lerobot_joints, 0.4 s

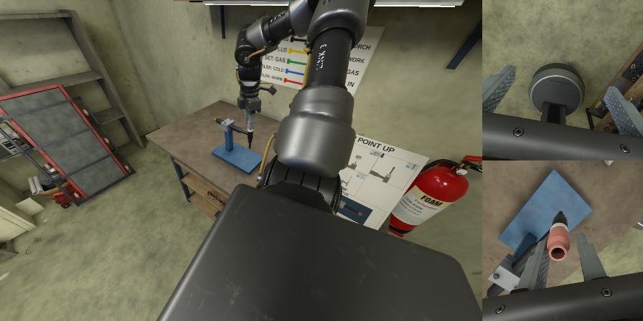R joints 1 130 -30 105 -53 31 62, 303 -653 1077, -1 -1 -100, -68 74 0, 33. L joints 119 -3 -127 60 -72 44 150, 627 85 1104, 0 0 -100, 0 -100 0, 110. Torso joints 743. Base. Head -66 43. Camera 84 -78 1444, 30 -67 -68, -91 -41 0
{"right_j1.pos": 0.7, "right_j2.pos": 129.7, "right_j3.pos": -29.5, "right_j4.pos": 105.4, "right_j5.pos": -53.3, "right_j6.pos": 30.6, "right_j7.pos": 62.1, "right_grip.pos": 30, "left_j1.pos": 119.4, "left_j2.pos": -3.1, "left_j3.pos": -126.7, "left_j4.pos": 59.6, "left_j5.pos": -72.1, "left_j6.pos": 44.1, "left_j7.pos": 150.1, "left_grip.pos": 100, "t1.pos": 743.2, "forward.pos": 0.0, "left.pos": 0.0, "turn_left.pos": 0.0, "pan.pos": -65.9, "tilt.pos": 43.1}

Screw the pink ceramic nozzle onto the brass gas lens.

{"right_j1.pos": 0.4, "right_j2.pos": 129.2, "right_j3.pos": -30.9, "right_j4.pos": 102.5, "right_j5.pos": -53.3, "right_j6.pos": 31.6, "right_j7.pos": 59.3, "right_grip.pos": 25, "left_j1.pos": 119.2, "left_j2.pos": -3.4, "left_j3.pos": -127.1, "left_j4.pos": 58.9, "left_j5.pos": -72.0, "left_j6.pos": 44.5, "left_j7.pos": 149.7, "left_grip.pos": 100, "t1.pos": 743.4, "forward.pos": 0.1, "left.pos": 0.0, "turn_left.pos": 0.0, "pan.pos": -65.8, "tilt.pos": 43.0}
